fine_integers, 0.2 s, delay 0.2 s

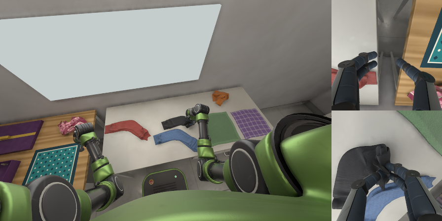R 484 -294 851, -12 -9 -99, -79 -60 15, 0, tips 0 -8 146, 12 6 147, -12 5 147. L 439 455 883, 0 0 -100, 3 100 0, 42, tips 0 30 145, 12 -29 147, -12 -29 147. Base. Head -11 57. Camera 101 -13 1701, 53 -10 -84, -19 -98 0
48380,-29375,85078,26914,-13367,-1022,0,0,-840,14564,1151,596,14725,-1151,462,14690,43949,45498,88259,519,31388,50,4220,0,3025,14529,1152,-2927,14653,-1151,-2882,14657,0,0,0,-1883,9955

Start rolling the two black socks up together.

49262,-28744,85204,24965,-11592,-2450,0,0,1864,12992,1152,-1504,13604,-1152,-1546,13578,43962,45505,88253,519,31388,45,4229,0,3033,14525,1151,-2947,14659,-1151,-2864,14658,-9,25,-2,-1883,9955
